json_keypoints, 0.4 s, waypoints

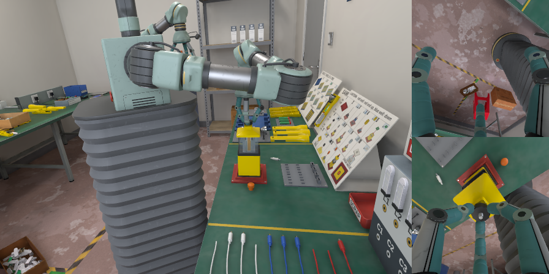R 389 -106 235, 0 0 -100, -99 12 0, 25, tips 0 -20 146, 18 11 146, -18 10 146. L 304 451 433, 0 0 -100, 50 -87 0, 142, tips 0 82 147, 71 -41 147, -71 -41 147. Base. Camera -35 -911 532, 28 89 -37, 94 -33 -8
{"right": {"points": [389.0, -106.2, 355.4, 411.9, -108.8, 235.5, 367.1, -103.4, 235.3], "thumb": [0.0, -19.9, 146.4], "index": [18.2, 10.6, 145.7], "middle": [-18.1, 10.4, 145.9]}, "left": {"points": [303.6, 450.9, 552.7, 344.5, 380.7, 432.8, 263.4, 521.0, 432.6], "thumb": [0.0, 82.0, 146.6], "index": [71.1, -41.0, 146.5], "middle": [-71.1, -41.0, 146.5]}, "base": [0.0, 0.0, 0.000]}

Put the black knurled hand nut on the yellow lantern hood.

{"right": {"points": [389.5, -107.5, 353.9, 395.1, -121.2, 233.9, 383.1, -93.6, 233.9], "thumb": [0.0, -11.4, 143.1], "index": [7.5, 5.6, 141.9], "middle": [-7.7, 4.6, 141.0]}, "left": {"points": [303.8, 450.0, 552.5, 344.1, 379.5, 432.6, 264.1, 520.5, 432.5]}, "base": [-0.3, -0.4, 0.000]}
